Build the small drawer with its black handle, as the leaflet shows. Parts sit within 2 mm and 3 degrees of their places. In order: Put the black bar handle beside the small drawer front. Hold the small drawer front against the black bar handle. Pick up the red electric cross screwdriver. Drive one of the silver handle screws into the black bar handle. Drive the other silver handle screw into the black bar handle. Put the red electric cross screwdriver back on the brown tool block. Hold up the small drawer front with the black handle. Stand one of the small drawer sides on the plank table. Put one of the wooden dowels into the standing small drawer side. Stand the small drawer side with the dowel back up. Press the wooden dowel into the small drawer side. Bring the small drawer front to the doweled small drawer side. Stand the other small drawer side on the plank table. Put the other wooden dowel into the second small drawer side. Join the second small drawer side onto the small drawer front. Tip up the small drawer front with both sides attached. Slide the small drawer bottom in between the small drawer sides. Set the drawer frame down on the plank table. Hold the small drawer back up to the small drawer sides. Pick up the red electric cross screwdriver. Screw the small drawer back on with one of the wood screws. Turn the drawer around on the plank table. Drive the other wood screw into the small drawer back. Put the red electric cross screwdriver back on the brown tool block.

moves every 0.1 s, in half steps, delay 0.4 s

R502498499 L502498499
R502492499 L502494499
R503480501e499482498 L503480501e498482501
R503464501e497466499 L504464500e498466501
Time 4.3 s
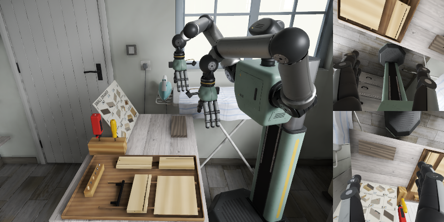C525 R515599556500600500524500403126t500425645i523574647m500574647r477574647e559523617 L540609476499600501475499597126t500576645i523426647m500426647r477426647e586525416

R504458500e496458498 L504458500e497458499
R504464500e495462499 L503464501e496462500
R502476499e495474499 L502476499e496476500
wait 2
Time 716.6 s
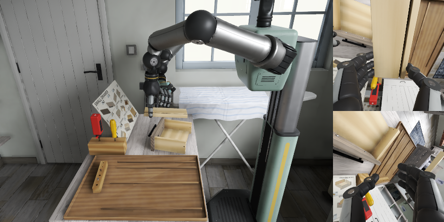C525 R489622534500572431558444441043t500469645i523529646m500530647r477530646e538536635 L479608493495600501499501400068t500548644i523461646m500462646r477462646e526514436

R509494495488478526500
R510494497489478528500
R508494498489478528500
R507494496489478528500
R505494497490478527500
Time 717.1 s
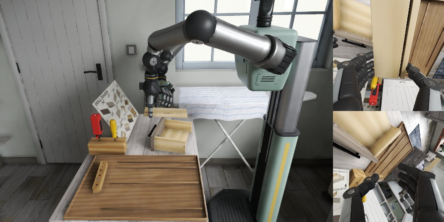C525 R489621533499568427572449452043t500469645i523529646m500530647r477530646e539537637 L479608493495600501499501400068t500548644i523461646m500462646r477462646e526514437

R505494497490480527500e500502500
R507494496489480528500
R509492495487480529500
R508494498488482531500
R507494496490484530500e506522510
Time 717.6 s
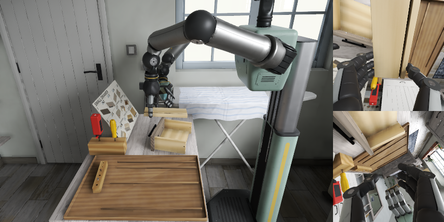C525 R491619532499559420592469476043t500469645i523529646m500530647r477530646e541539639 L479608493495600501499501400068t500548644i523461646m500462646r477462646e526514437

R507494496490484530500e507526512
R508494498488484531500e505518509
R509494495489484532500
R506492494491484531500
R507494496490484530500
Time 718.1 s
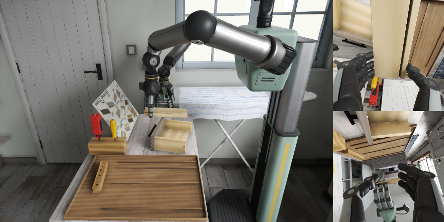C525 R492618531498550413600495495043t500469645i523529646m500530647r477530646e543543642 L479608493495600501499501400068t500548644i523461646m500462646r477462646e526514437

R507494496488486531500
R507494496489488532500
R507494496490488534500
R507494496490490534500
R507494496489490532500e509530507
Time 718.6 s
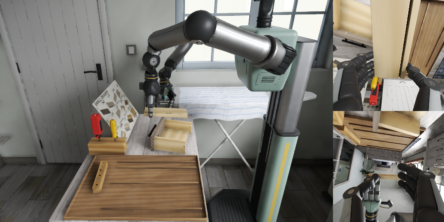C525 R494616530499541409596525510043t500469645i523529646m500530647r477530646e544546643 L479608493495600501499501400068t500548644i523461646m500462646r477462646e526514437

R509494495489490532500e508530505
R508496498490490534500e499514498
R507494496488490535500
R506492494489492532500
R509494495489492532500
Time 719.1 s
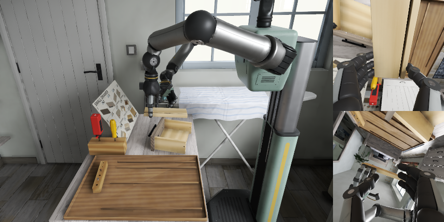C525 R495615529497531405582555515043t500469645i523529646m500530647r477530646e546550644 L479608493495600501499501400068t500548644i523461646m500462646r477462646e526514437

R509494495490494534500
R507494496490494534500 L503498498
R507494496488496535500
R509494495488498535500
R509494495490498534500
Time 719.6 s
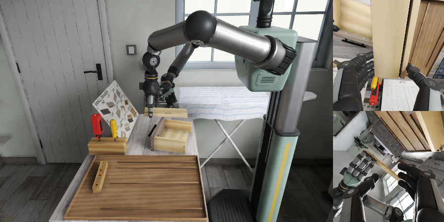C525 R496614528497520402559580515043t500469645i523529646m500530647r477530646e546553644 L479608493495600501499501400068t500548644i523461646m500462646r477462646e526514437

R507494496491496536500
R507494496491496536500
R506494494490498534500e490512487
R505494485490498530500
R504496472492498521500
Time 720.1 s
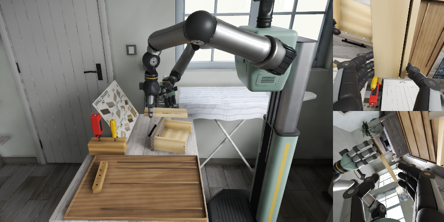C525 R498612527496509401528596508043t500469645i523529646m500530647r477530646e546557644 L479608493495600501499501400068t500548644i523461646m500462646r477462646e526514437

R503498458496498512500
R502498450499500505500
R502498452
R503498466
R503498482
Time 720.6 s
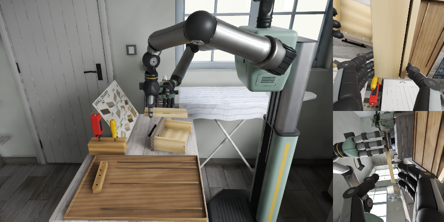C525 R498611523497500400502600500043t500469645i523529646m500530647r477530646e543561639 L479608493495600501499501400068t500548644i523461646m500462646r477462646e526514437

hold
R503498501
hold
R502498499
R500500488500498504500
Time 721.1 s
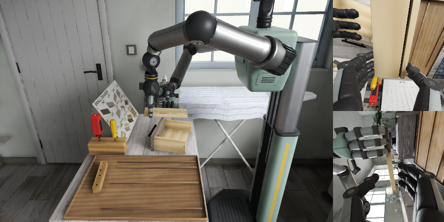C525 R498611513497500400501600500043t500469645i523529646m500530647r477530646e539563635 L479608493495600501499501400068t500548644i523461646m500462646r477462646e526514437

R499504475500496507500
R497506460499496510500
R498504450499496510500
R500502449500496507500
R503502454
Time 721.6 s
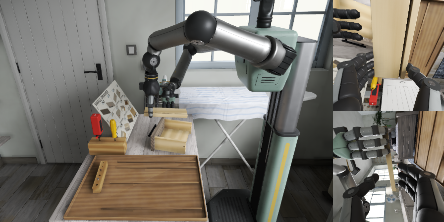C525 R498611513498500400499600500043t500469645i523529646m500530647r477530646e539563634 L479608493495600501499501400068t500548644i523461646m500462646r477462646e526514437

R504498467
R503496482
R502498492
hold
hold
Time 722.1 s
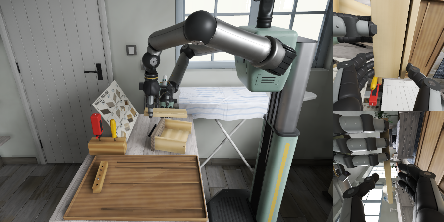C525 R497613499501499400493600499043t500469645i523529646m500530647r477530646e533567623 L479608493495600501499501400068t500548644i523461646m500462646r477462646e526514437

Rt500501500i500499500m500498500r500499500
Rt500504500i500496500m500495500r500496500
Rm500495500
Rt500504500i500496500m500495500r500496500
Rt500504500i500496500m500495500r500496500
R503498501t500504500i500496500m500495500r500496500
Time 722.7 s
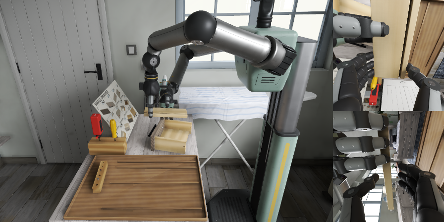C525 R497612498501499400493600499040t500470645i523528646m500528647r477529646e533567622 L479608493495600501499501400068t500548644i523461646m500462646r477462646e526514437

Rt500504500i500496500m500495500r500496500
Rt500504501i500496501m500495500r500496501
Rt500504501i500496501m500495500r500496501
Rt500505500i500496500m500495500r500495500
Rt500506500i500494500m500495500r500494500
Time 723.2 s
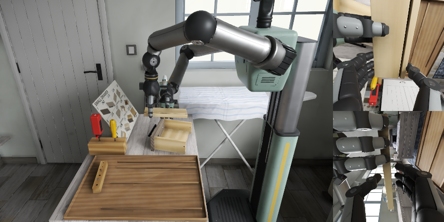C525 R497612498501499400493600499027t500475645i523522646m500520647r477523646e533567623 L479608493495600501499501400068t500548644i523461646m500462646r477462646e526514437

Rt500506500i500494500m500495500r500494500
Rt500505500i500495500m500495500r500495500
Rt500506500i500494500m500499500r500494500
Rt500500499i500494500r500494500
Rt500507497i500497498m500495498r500496498
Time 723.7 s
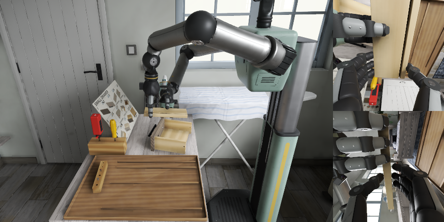C525 R497612498501499400493600499014t500482645i523515647m500514647r477515647e533567623 L479608493495600501499501400068t500548644i523461646m500462646r477462646e526514437

Rt500521490i500490495m500487495r500490495
Rt500533481i500484492m500482492r500485492
Rt500535478i500482491m500481491r500482491
Rt500534479
hold
hold
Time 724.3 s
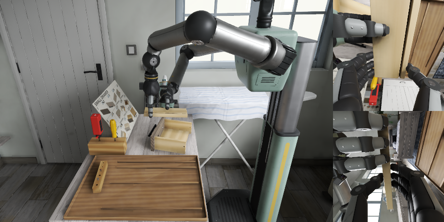C525 R497612498501500400493600499009t500485644i523512646m500511646r477511646e533567623 L479608493496600501499501400068t500548644i523461646m500462646r477462646e526514437

Lt500478498i500511499m500512498r500511499
Lt500501500i500501500m500501500r500501500
Li500499500m500499500r500499500
hold
Lt500499500i500499500m500499500r500499500
Lt500501500r500499500
Lt500504500i500495500m500495500r500495500
Lt500508500i500488500m500488500r500487500
Lt500510500i500487500m500486500r500486500
Lt500509501i500489500m500488500r500488500
Lt500504501
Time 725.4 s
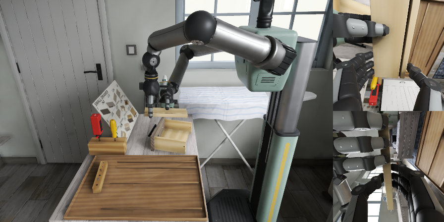C525 R497612498501500400493600500008t500485644i523512646m500511646r477511646e533567623 L479608493496600501499501400075t500551644i523458647m500458646r477459647e526514437

Lm500497500
Lt500498500
hold
L503492501
L503480501
L503464501
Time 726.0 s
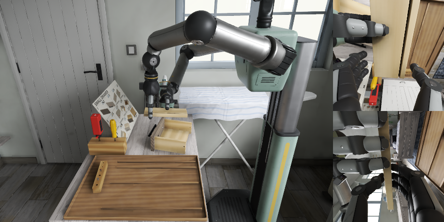C525 R497612498501500400493600499008t500485644i523512646m500511646r477511646e533567623 L479608493496600501499501400098t500559645i523443647m500443647r477443647e526514437

L502448499e512462509
L502440499e518450515
L503438501e517458513
L503446501
L502458499
L502474499e509480511
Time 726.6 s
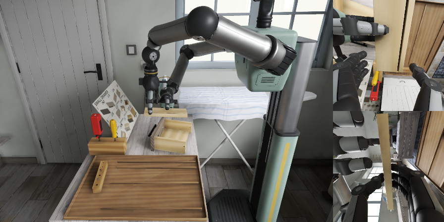C525 R497612498501500400493600499008t500485644i523512646m500511646r477511646e533567622 L479599493496600501499501400098t500559645i523443647m500443647r477443647e530506438

L503488501
hold
hold
hold
R508496521 L502490492503496501500t500496500i500503500m500503500r500503500
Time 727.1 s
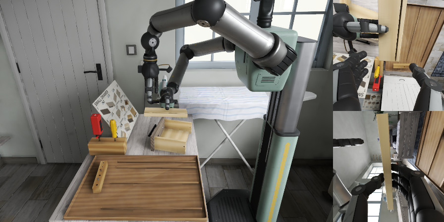C525 R497612498501500400493600499008t500485644i523512646m500511646r477511646e533567622 L479588493496600501499501400098t500559645i523443647m500443647r477443647e533500439

R513492546e511480531 L502480480506492499500t500493500i500506500m500507500r500506500
R522488571e524474551 L503476466513488495500t500490500i500509500m500510500r500509500
R526486587e537476566 L502478452519484493500t500490500i500511500m500511500r500511500
R527480591500502500500e554484577 L501488443523478491500i500511500m500511500r500511500
R528470588500502500500t500532480m500480490e560480576 L500496437524476490500t500494500i500511500m500511500r500511500
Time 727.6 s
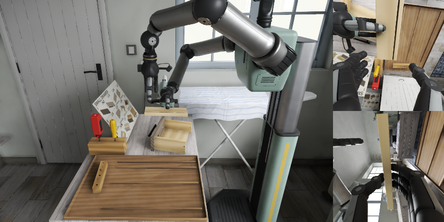C525 R498612503501500400493600500008t500485644i523512646m500511646r477511646e534565626 L479586491496600503502503400092t500556645i523446647m500446647r477446647e534500437

R526458587500504500500e564472571 L500500434524476490500t500494500i500505500m500505500r500505500
R526450582499506498500e574472572 L499502433527476491500t500493500i500504500m500504500r500504500
R528446581499506498500e581472568 L500502434527476491500t500503500i500501500m500501500r500501500
R528446581499506498500 L500500434524476490500t500493499i500508499m500507499r500507499
R528444581499506498500 L500502434524474490500t500499500i500501500m500501500r500501500
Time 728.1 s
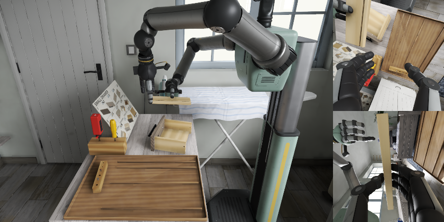C525 R505605527498500400493600500008t500485644i523512646m500511646r477511646e550557647 L478583476502597524522523405067t500546645i523461647m500461647r477461647e541506418

R528444581499506498500e600484550 L501502436526476489500t500495500
R528446581499508498500 L501500436526476489500i500498500
R526446582499508498500 L500502434524474490500
R527444580500506500500 L501502436524476490500
R526446582502506499500 L500502434527476491500
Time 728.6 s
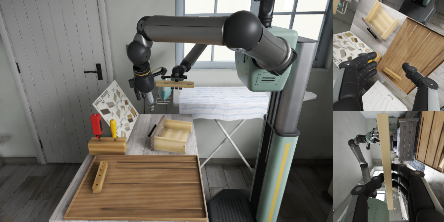C525 R512590550491500400495600500008t500485644i523512646m500511646r477511646e576550664 L478583458503588548546542422059t500541645i523464647m500464647r477464647e550516402

R526446582499506498500 L501502436525476492500
R526446582499506498500 L501502436524476490500
R527446580499506498500e588510496 L501502436524476490500
R526444582499508498500e585514491 L501502436526474489500
R526444582499508498500e574514488 L501502436526474489500
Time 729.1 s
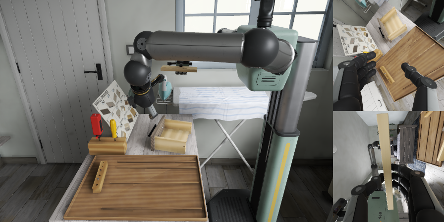C525 R519576573483500401497600501008t500485644i523512646m500511646r477511646e606547670 L477584440496573568566553447058t500539645i523463646m500463647r477463647e557525393

R526444582499506498500 L501502436524476490500
R524446583499506498500 L501504436525476492500
R524448579499506498500 L501502439525476492500
R520456565499506498500 L502502438524476490500e508520493
R514468547 L502502438526476489500
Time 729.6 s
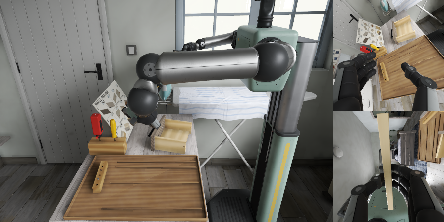C525 R526561595476500403499600501008t500485644i523512646m500511646r477511646e629550667 L477584422485555582581554478058t500539645i523463646m500463647r477463647e561532390

R508482525 L501502436526474489500
L500502437524474490500
L501502439525476492500
L502502438527476491500
L502500438526474489500
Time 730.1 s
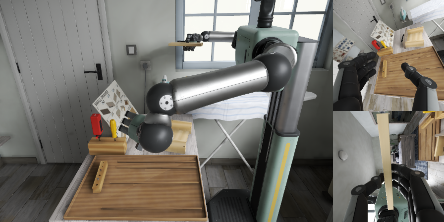C525 R531551611472500404500600500008t500485644i523512646m500511646r477511646e638551664 L476585405469536588587547511058t500539645i523463646m500463647r477463647e563538388

L502500441524474490500
L502500441525476492500
Rt500532481i500481491r500481491 L501500439525476492500
L501502439524474490500e486534511
L500502442524474490500e496532505
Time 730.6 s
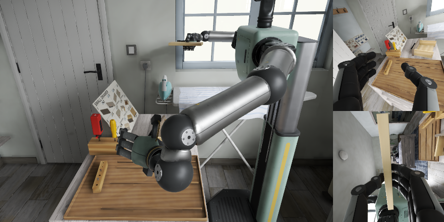C525 R531551611472500404500600500008t500485644i523512646m500511646r477511646e638551664 L475585387451518585585532542058t500539645i523463646m500463647r477463647e561547389

L502500441527474491500e502530503
L503500442525476492500e504526502
L503500454519480493500e504518500
L501500467513486495500e504512500
L501498483508492498500e501506497
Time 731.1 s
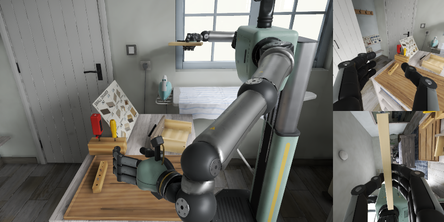C525 R531551611472500404500600500008t500485644i523512646m500511646r477511646e638551664 L475586370433504574574511566058t500539645i523463646m500463647r477463647e559556391

hold
L503498501
hold
hold
hold
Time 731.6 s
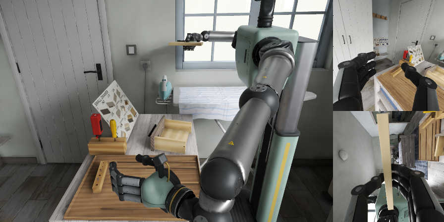C525 R531551611472500404500600500008t500485644i523512646m500511646r477511646e638551664 L475586362426498567567500574058t500539645i523463646m500463647r477463647e560558391

hold
L502498503
R502500503
L502496503
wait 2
L503498501
B500501498
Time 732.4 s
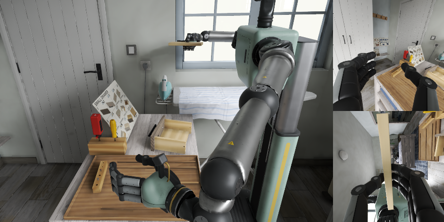C525 R531551611472500404500600500008t500485644i523512646m500511646r477511646e638551664 L474586362426498567567500574058t500539645i523463646m500463647r477463647e560558391

B498504490
B496507479
B494511469
B492515459
B491519450
